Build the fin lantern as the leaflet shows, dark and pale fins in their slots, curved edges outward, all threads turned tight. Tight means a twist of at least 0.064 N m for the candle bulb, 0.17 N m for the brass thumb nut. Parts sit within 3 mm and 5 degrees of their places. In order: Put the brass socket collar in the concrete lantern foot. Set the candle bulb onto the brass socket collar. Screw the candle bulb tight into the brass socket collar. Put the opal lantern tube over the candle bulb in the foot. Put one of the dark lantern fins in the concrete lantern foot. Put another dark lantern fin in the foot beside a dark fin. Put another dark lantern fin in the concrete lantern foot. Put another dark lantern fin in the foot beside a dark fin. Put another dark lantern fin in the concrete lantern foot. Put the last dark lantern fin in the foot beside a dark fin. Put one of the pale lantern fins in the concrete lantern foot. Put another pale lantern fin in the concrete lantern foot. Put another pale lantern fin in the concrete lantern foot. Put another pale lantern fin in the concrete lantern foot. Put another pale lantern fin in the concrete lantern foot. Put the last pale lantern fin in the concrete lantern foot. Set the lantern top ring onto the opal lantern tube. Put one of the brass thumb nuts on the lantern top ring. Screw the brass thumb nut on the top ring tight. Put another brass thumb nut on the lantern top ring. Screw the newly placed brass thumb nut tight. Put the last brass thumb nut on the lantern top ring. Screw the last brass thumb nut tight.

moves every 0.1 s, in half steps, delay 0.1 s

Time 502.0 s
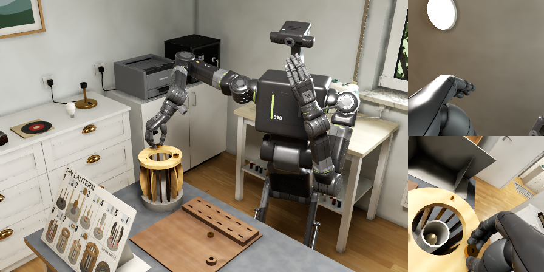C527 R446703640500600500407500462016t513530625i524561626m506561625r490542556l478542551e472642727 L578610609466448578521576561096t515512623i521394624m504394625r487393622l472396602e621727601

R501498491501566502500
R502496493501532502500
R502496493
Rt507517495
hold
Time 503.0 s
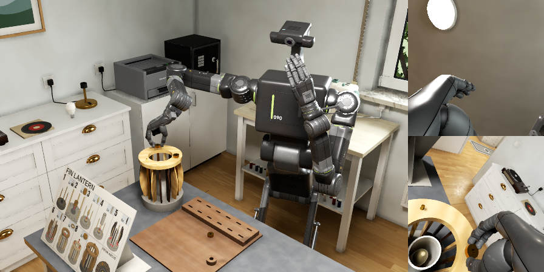C527 R446703639500600500400500509019t512528625i524562626m506563625r490543556l478542551e464652716 L578610608466448578521576561096t515512623i521394624m504394625r487393622l472396602e621727601

Rt501498500i500503500m500502500
Rt501494500i500508500m500506500r500499502l500499501
Rt502494500i500508500m500508500r500499504l500498504
Rt502497500m500506500l501497504
Ri500502500m500502500r500499506l501499505
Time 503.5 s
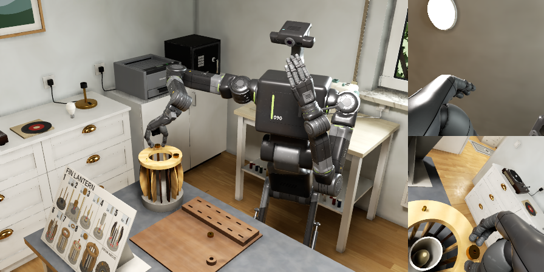C527 R446703639500600500400500509033t513522625i524570626m506570626r490542558l478540553e464652715 L578610608466448578521576561096t515512623i521394624m504394625r487393622l472396602e621727601

R502498499500492500500t501501500i500500499
R502500499500464500500r500500503l500500503
R503500501500434500500r500500502e540452560
R503498503500410500500r500500502l500500502
R504496501500396500500
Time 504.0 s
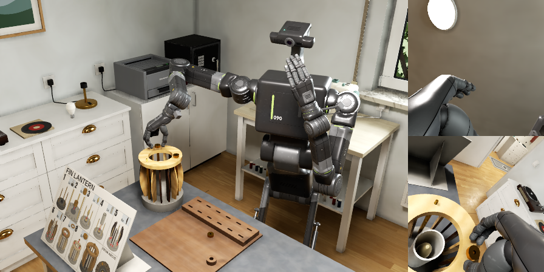C527 R446703639501600501405501470033t515523625i524571625m506571625r490541564l478539558e470644725 L578610608466448578521576561096t515512623i521394624m504394625r487393622l472396602e620727600

R504496501500400500500
R502496499498414501500r500499501
R499496498498424501500
R499496496498426501500
R499498498498428501500e500518506
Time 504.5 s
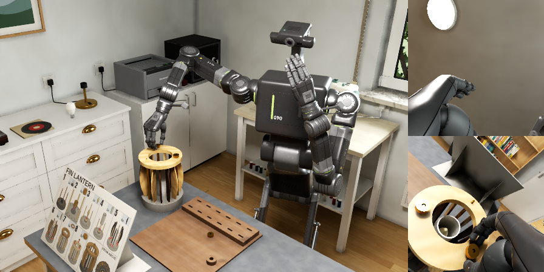C527 R447703640500600501446501416033t515523625i524571625m506571625r490540566l478539559e478636733 L578610608466448578521576561096t515512623i521394624m504394625r487393622l472396602e621727600

R499496498498428501500e492546507
R501498497500426500500
R503498497500416500500
R503498497500406500500
R501498497500396500500
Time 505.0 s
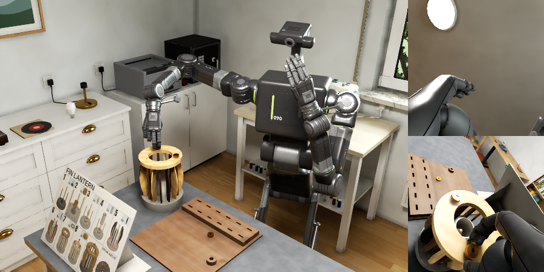C527 R447703640500600500511500401033t515523625i524571625m506571625r490540566l478539559e476645733 L578610608466448578521576561096t515512623i521394624m504394625r487393622l472396602e621727600

R501500497502384499500
R501500497502378499500
R501498497502374499500
R501498497500384500500
R502498499502400499500
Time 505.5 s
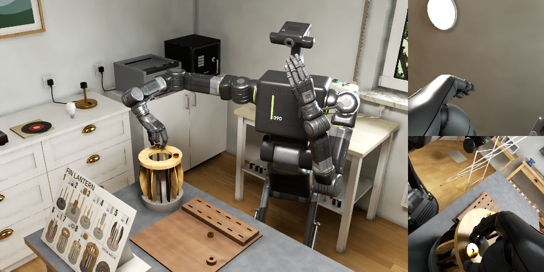C527 R446703640500600499591500458033t515523625i524571625m506571625r490540566l478539559e463656714 L578610608466448578521576561096t515512623i521394624m504394625r487393622l472396602e621727600

R502500499503430501500t500506500i500496500m500495500e479516439
R503498501503464501500
R501498502i500496500m500494500
Rt500505500i500496500m500494500
Rt500505500i500496500m500494500
